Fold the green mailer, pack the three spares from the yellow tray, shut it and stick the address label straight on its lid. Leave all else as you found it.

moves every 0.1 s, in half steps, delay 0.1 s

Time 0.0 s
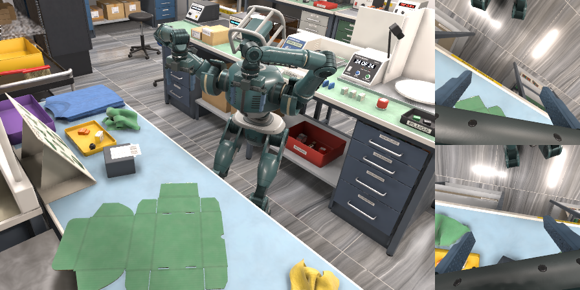C534 R465658596500600500589500455110e439621664 L534653546499600500590501456110e606613562

hold
R500496500 L500496500
R500486500e500486500 L500486500e500486500
R500472500e500470500 L500472500e500470500
R500460500e500460500 L500460500e500460500
R500450500e503456499 L500450500e497458501
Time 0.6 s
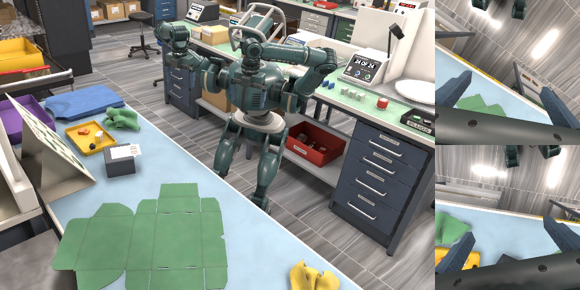C534 R465652596500600500589500455110e439616664 L534648546499600500590501456110e606608562

R500450500e503456499 L500450500e497458501
R500454500e500458500 L500454500e500458500
R500460500e498460499 L500460500e500458500
R500460500e500460500 L500460500e500458500
R500460500e500460500 L500460500e500460500
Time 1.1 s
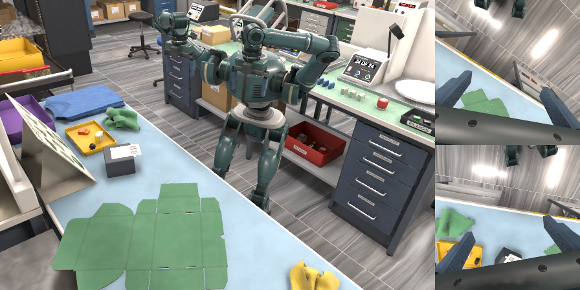C534 R465640595500600500589500455110e440604664 L534635546499600500590501456110e606596563

R500460500e500458500 L500460500e500460500
R500458500e500458500 L500458500e500458500
R500458500e500458500 L500458500e500458500
R500458500e500458500 L500458500e500458500
R500462500e500458500 L500462500e500458500
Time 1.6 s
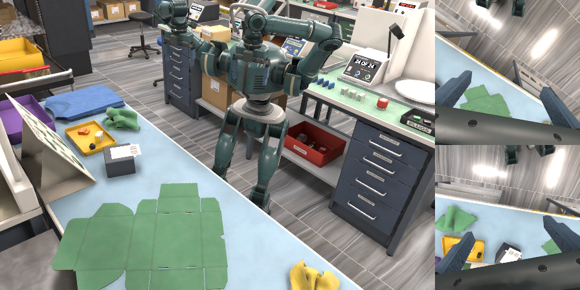C534 R465629596500600500589500455110e440593664 L534624546499600500590501456110e606585563

R500466500e497460501 L500466500e503460499
R500474500e497466501 L500474500e503464497
hold
hold
hold
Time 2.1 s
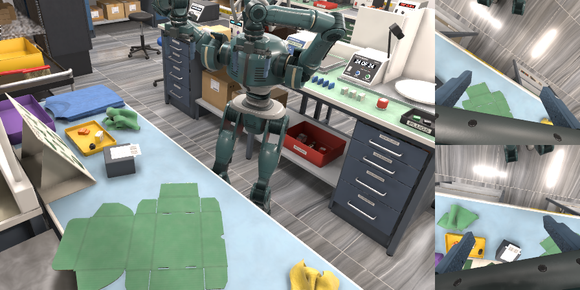C534 R465624596500600500589500455110e439587664 L534619546499600500590501455110e606579562

hold
hold
hold
B501503499
B503506497
B504509495
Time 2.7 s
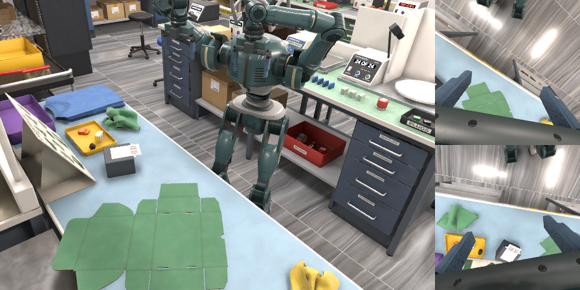C534 R465624595500600500589500455110e440587663 L534619545499600500589501455110e607579561

B505512493
B506516491
B508519490
B509522489
B510524487
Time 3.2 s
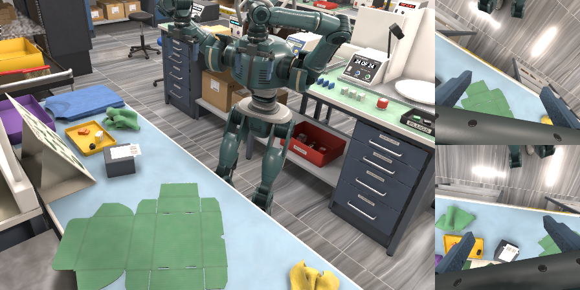C534 R470624591500600500588500452110e447587660 L537619538499600500588501452110e610579552

B512526485
B513529484
B513531484
B514533482
B515535481
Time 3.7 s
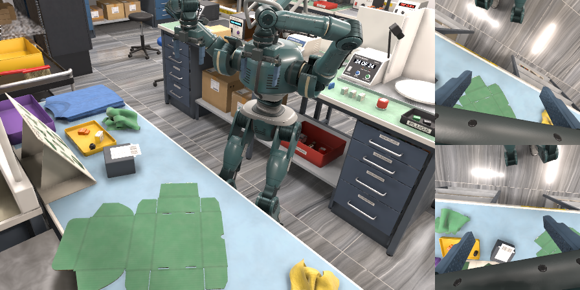C534 R478623582500600500584500446110e458587653 L542619525499600500584501446110e615579536

B516536480
B516537480
B517538479
B517539479
B517540479
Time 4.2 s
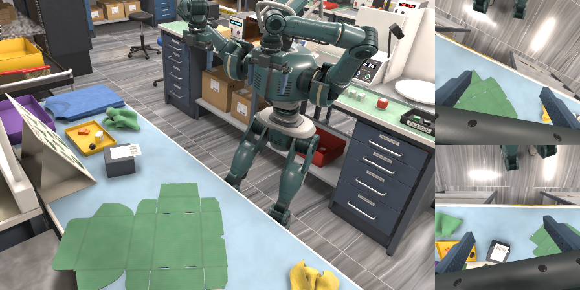C534 R486624571500600500580500440110e473587643 L546619510499600500581501441110e619579514

B517540479
B517539478
B517539478
B517539479
B517538480
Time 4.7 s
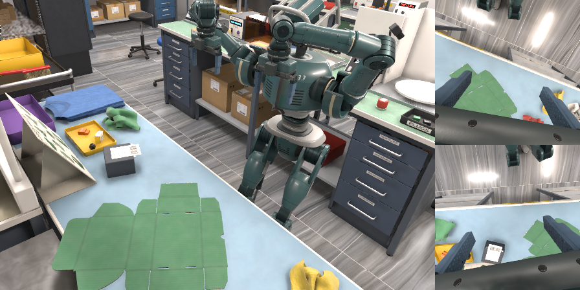C534 R494624559500600500575500434110e487587632 L549619494499600500576501434110e623579491

B516536480
B515534481
R499500502 B514533482
B514531483
B513530484
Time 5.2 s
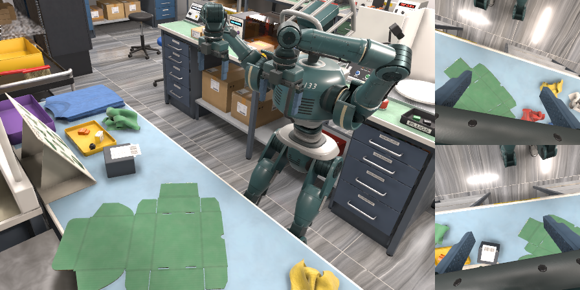C534 R501623547500600500570500428110e498587621 L551619477499600500570501429110e624579471

B512527486
B510524487
B509521488
B508519490
B507516492
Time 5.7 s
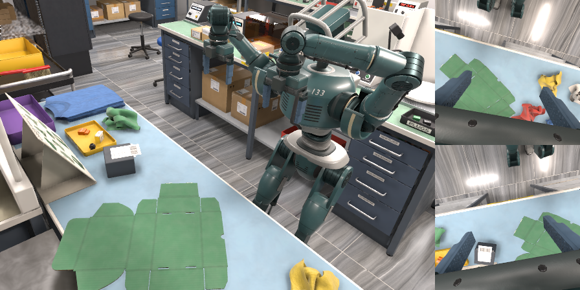C534 R505623540500600500567500426110e506587613 L551619468499600500567501426110e624579457

B505513493
B504510494
B502506496
hold
hold
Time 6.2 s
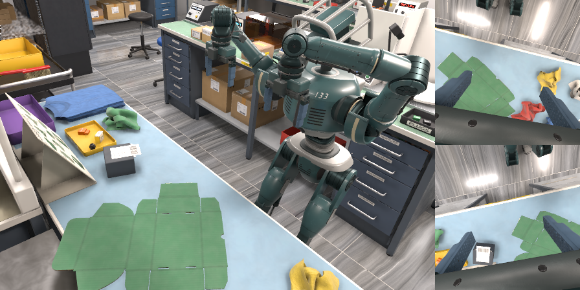C534 R506623537500600500565500424110e508587610 L552619464499600501566501425110e624579452

R485534468498510506460e480512475 L470532479496504505460
R472570431496520511460 L439566454494506510460
R466588413496524511460 L422584441493508512460
R467584416493524512460 L425580444491508512460e458530481
R468582418493524512460 L428576450490508513460e457530485
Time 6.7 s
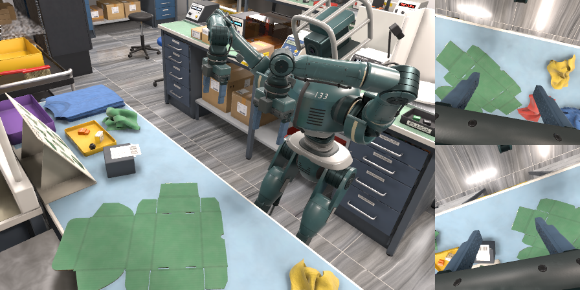C534 R500640521492600498553502415077e503588598 L537634454492600495562502422078e616585448

R468584418493524512460 L426578447490508513460e457536485
R465586415495522513460 L425580444490510513460e454542486
R465584415492522514460 L425580444490510513460e453544488
R466582418492524514460 L425578446492508514460e451548489
R465582419492524514460e491538410 L425578446492508514460e450552491
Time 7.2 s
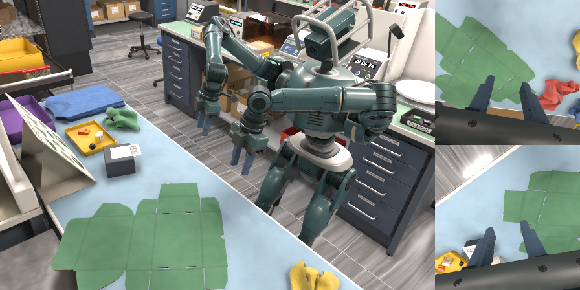C534 R490664498478598496531503405027e501591575 L515657439479597488555502417028e603596445

R466584418493524512500e491550408 L425578446490508513467
R466586418493524512500 L425578446490508513500
R468588423495522513500e501564412 L425578446490508513500
R472592431495520513500e500576420 L425580446490508513500
R478596448494514509500e503570439 L428584450490508513500
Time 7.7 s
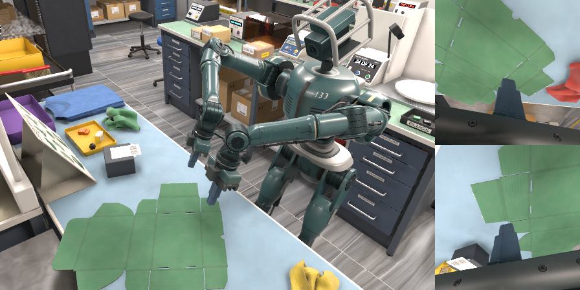C534 R483686479469595497513501401000e500607551 L498676425468593483549501413000e589613445

R485596468496508505500e498570456 L436590455493508512500
R493592486499504504500e492566477 L453592466494506510500
R497584497e491560484 L470594479
R498552499e496534494 L485592490
Re501506498 L494582498499500502500
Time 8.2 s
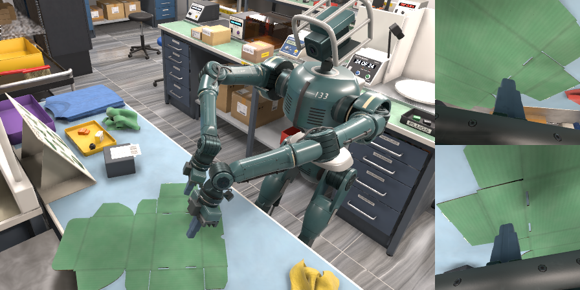C534 R481708475466594497509500400000e499623544 L487701418462590480545500411000e578635450

R500498500 L500550500
hold
hold
hold
hold
R502532501 L502528501
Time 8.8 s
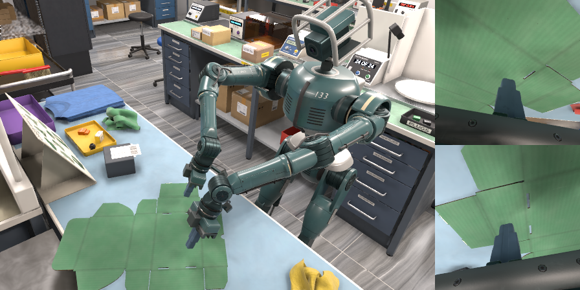C534 R481708475466594497509500400000e499622544 L487707418461590480545500411000e578639451

R504562501e493550495 L504554501
R502562501e492554499 L501558503
R499540502498502499500 L500536500
R500518500 L500516500
R500514500500500500500 L502514501
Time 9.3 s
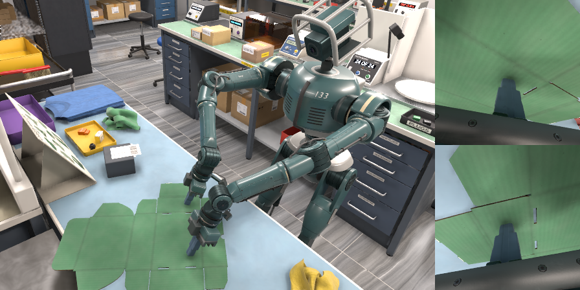C534 R481718475466594496508499400000e498631544 L487716418460590480545500411000e576645453

hold
hold
R504514510501494498500 L518514514501494498500e521486474
R508514523501490498500 L536514529501488498500e535468456
R512514530503488499500 L546514540503486497500e536462458
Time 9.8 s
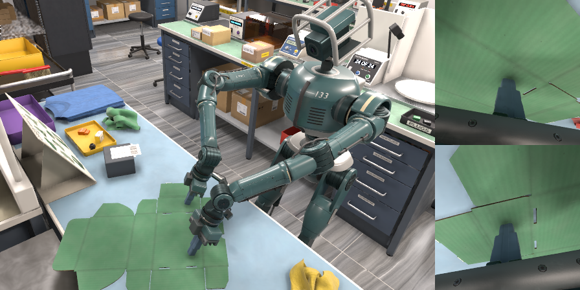C534 R482718477466594494513498401000e497630545 L491716421461589477550500414000e580641448

R513514533503488499500 L548514543503488497500e527466470
R512514535503488499500 L546514542501488496500e527472476
R510516534503488497500e483502528 L548514541501486496500e525482480
R510516534505486498500e481510531 L548514541503486497500e522484483
R512516535505486498500e483510532 L546516540504486495500e521486485
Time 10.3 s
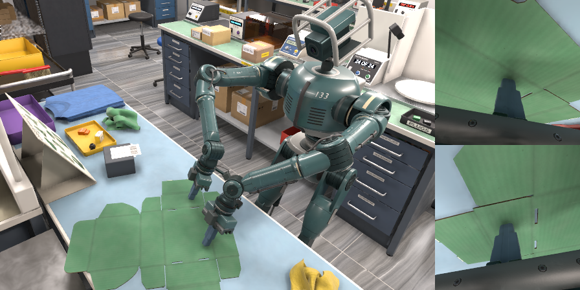C534 R485717483466594490524498403000e493628553 L501716430463589473559500420000e588633441

R513516533503488499500e486504529 L546514540504486495500e519498484
R513516533503488499500 L546514540504486495500e516500487
R512516535505486498500 L546514542504486495500
R514516536505486498500 L546514542504486495500
R514516536505486498500 L546514542501486496500
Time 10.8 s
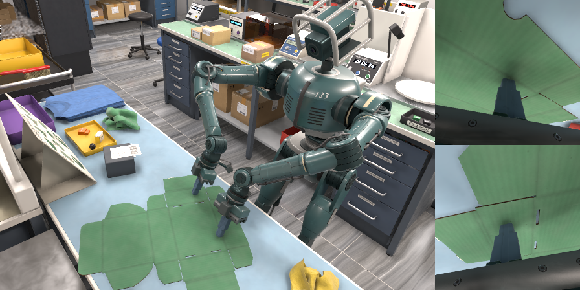C534 R488717491467593485537498407000e490626560 L513716440467589469570501429000e592629438

R514516536505486498500 L548514541501486496500
R514516536505486498500 L546514540503486497500
R514516536505486498500e488512530 L546514540503486497500
R514516536505486498500e487520533 L546514542502486494500
R515516534503486497500e489514532 L548514543502486494500
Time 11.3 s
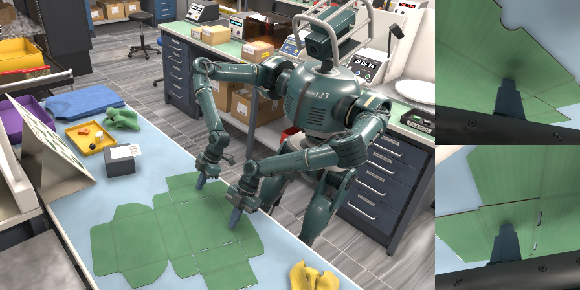C534 R492717497470593482549499413000e488627567 L523716450471589465578500438000e593627438

R515516534503486499500e491512527 L548514543501486496500
R515516532504486500500e494508521 L545514539503486497500
R510516523e497502512 L531514525
hold
hold
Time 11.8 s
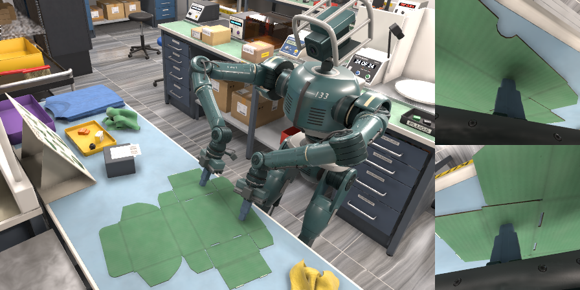C534 R494717501470593479555499417000e487627572 L529716456473589463582501443000e593626438

hold
R501512509 L507514503
R500510511 L509516506502498494500
R501508513505494498500 L519516518502492494500
R500508517503486497500 L530516532501486496500
R498508516503484499500 L537516543503484497500
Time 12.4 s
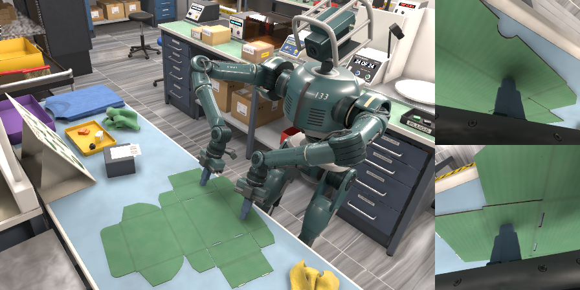C534 R495717502473594478559499420000e486627574 L531716459475589461585501448000e592626439

R496508516502484501500e495512524 L535516546504484495500
R496508511502484501500e494516521 L533518546504484495500
R496510511503484499500e494516519 L535516548504484495500
R496510509503484499500e496510520 L536516549504484495500
R498510510503484499500 L531516542503484497500
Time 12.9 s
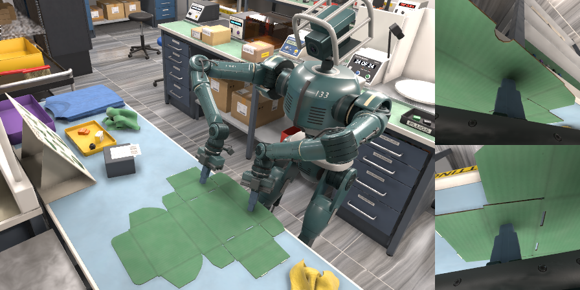C534 R494717505476594475571499429000e485629580 L539716469481589458592501461000e587627442

R497510507502490501500 L522516530506490496500
R498510506502496501500 L513516516506496496500
hold
hold
R500468511499514491500 L494472500507510492540
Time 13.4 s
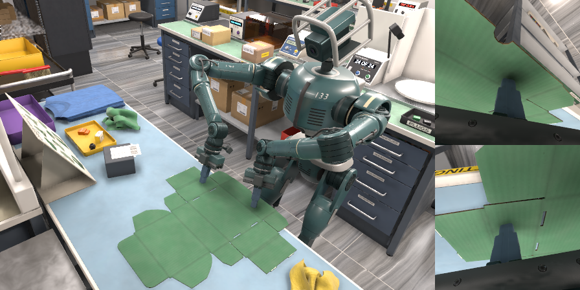C534 R494717505477594474574499433000e485629582 L540716472483589457594501465000e586628443

R505432519494528483500 L478434491513522490540
R514434525489540474500 L454428480517534490540
R522468532487548469500 L445458476521546485540
R522492537487552467500e502506561 L436490470524552482540
R522500537486552464500 L439514474524550484533
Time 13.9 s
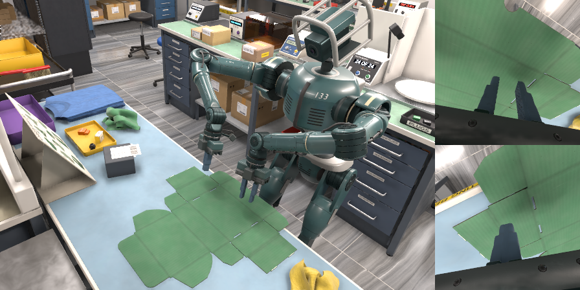C534 R498706513489595471542478412000e486627596 L529705467485596478577498436036e593623438

R522502537485554466500 L460538482516534491500
R522504537485554466500 L480556492508518497500
R524504537485552466500 L494560498
R524504537485552466500 L498552499
R522502537487552467500 L500530500500502500500
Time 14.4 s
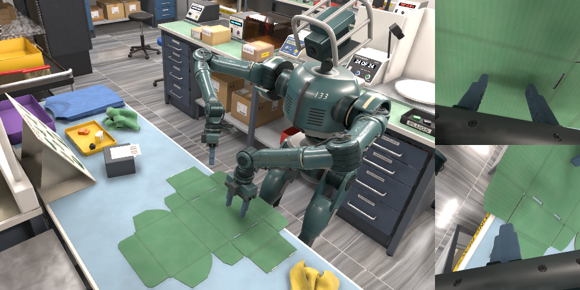C534 R504706522502592461486461409000e489633614 L523717465487598489566500425060e591633438

R522502537485552466500
R521508534485552466500 L502514501
R521514534485552466500
R522528530482550465500 L502514501500500500500
R521548523478546468500 Le494498504
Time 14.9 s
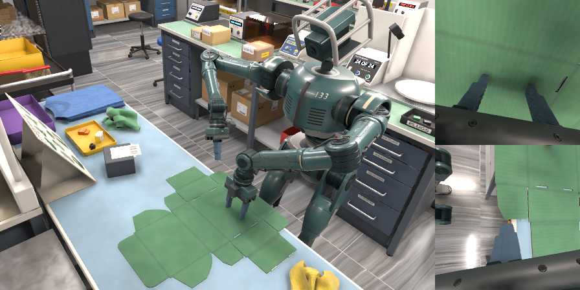C534 R511710532507582443431463438000e499639632 L523717465486598488565500424060e591633439

R515574506477530478500
R507592488477512489500
R510590470481502494500
R516570450486500499500
R519544441490500498500
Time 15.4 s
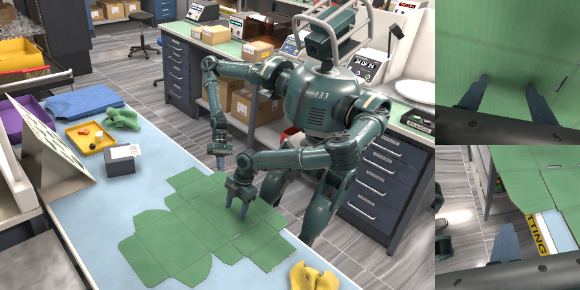C534 R514729527508571430422461451000e496650627 L523717465487598488565500424060e590632439

R513518445e491550464
R506502464
hold
hold
R498500499
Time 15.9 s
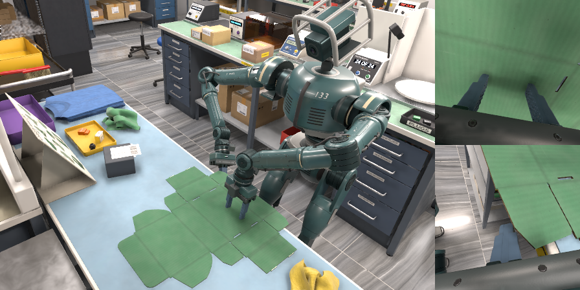C534 R516731519508569428422460452000e495657622 L523717465486598488565500424060e590632439

hold
hold
R499502497
hold
R498502499
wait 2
R498474499
R498446499e503476519
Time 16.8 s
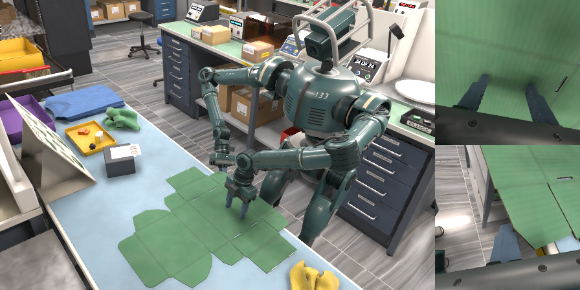C534 R516731519508569428422460452000e495656622 L523717465487598488565500424060e590632439

R500434500
R498436499501502498500
R494442493506510490500
R491450486513520477500
R494456472516526470500
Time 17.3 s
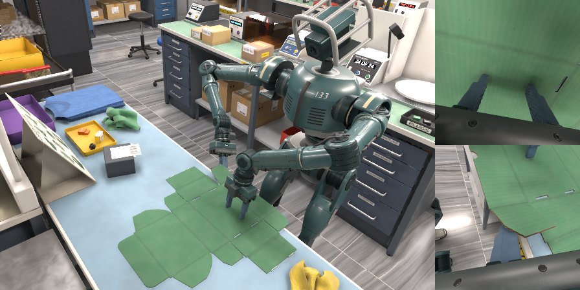C534 R515715518508571430418465455000e495649625 L523717465486598488565500424060e590632439

R502462458517530468500
R516474450520532467500
R529488449520532465500e472506424
R534506451519532464500e477510422
R536524454517530468500
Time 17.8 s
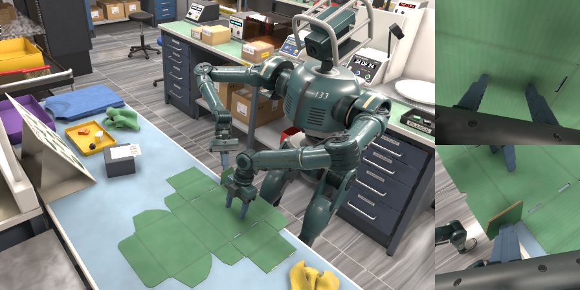C534 R519708507514579441403500478000e488649608 L523717465487598488565500424060e590632439

R532542463514524475500
R523544470511518483500
R507508483516526491500
R494464493525538497500
R490446498530546499500
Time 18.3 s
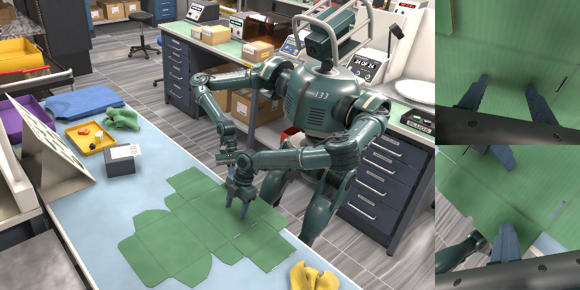C534 R525713500514585450402518504000e486653594 L523717465487598488565500424060e590632439

R489440500530546499500
R487440499530546499500
R487444499530542499500e499456437
R492466499520528499500e502468458
R496488500
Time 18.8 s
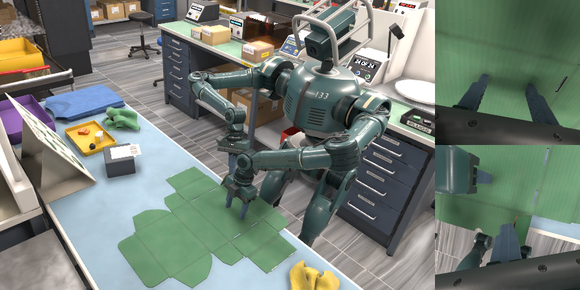C534 R522697500498596473413511547000e485644580 L523717465486598488565500424060e590631439

R497502501
hold
hold
hold
hold
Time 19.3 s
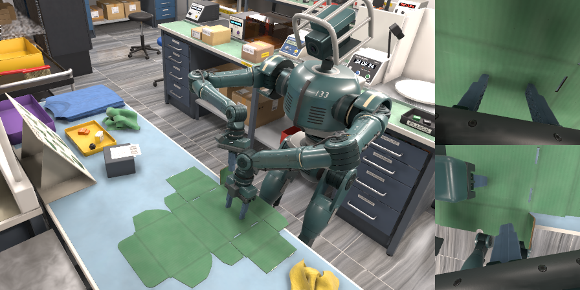C534 R522697500498596474413511548000e485644580 L523717465486598488565500424060e590631439

L512470496506490502460
L529432492513478505460
L546432486520462510460
L565466487526452510460
L572490486528446511463
